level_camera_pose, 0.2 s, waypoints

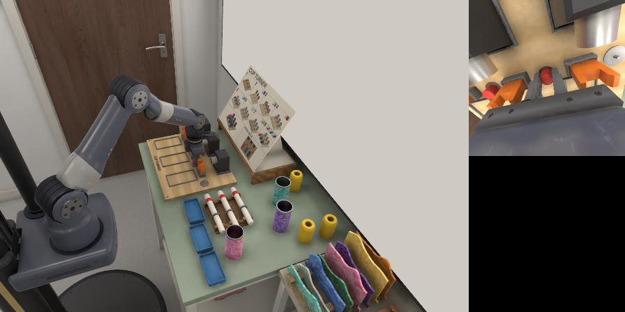R -124 944 1064, 0 100 0, 37 0 -93, 23. Base. Camera 977, 3 65 76, 100 -5 0
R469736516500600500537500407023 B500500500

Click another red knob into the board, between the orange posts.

R469735516500600500537500407039
